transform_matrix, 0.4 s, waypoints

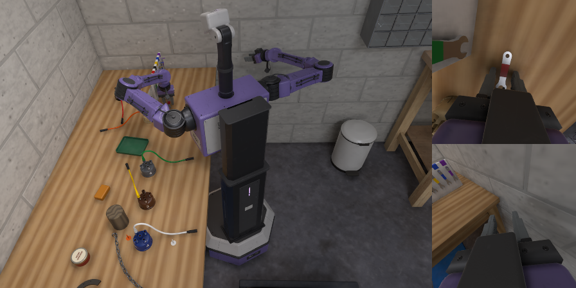R 549 -411 154, 85 33 -42, 37 -93 0, 36. L 561 141 14, 12 -4 -99, -36 -93 0, 36. Base. Camera -883 459 1186, 62 -26 -74, -44 -90 -6
right matrix: 0.388 0.367 0.846 0.549 0.155 -0.930 0.332 -0.411 0.909 0.002 -0.417 0.154; gripper: 0.036
left matrix: 0.926 -0.359 0.119 0.561 -0.357 -0.933 -0.044 0.141 0.127 -0.001 -0.992 0.014; gripper: 0.036
base: 0.000 0.000 0.000

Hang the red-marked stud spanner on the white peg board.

right matrix: 0.388 0.367 0.846 0.549 0.155 -0.930 0.332 -0.411 0.909 0.002 -0.418 0.154
left matrix: 0.926 -0.359 0.118 0.561 -0.357 -0.933 -0.044 0.141 0.126 -0.001 -0.992 0.016; gripper: 0.009
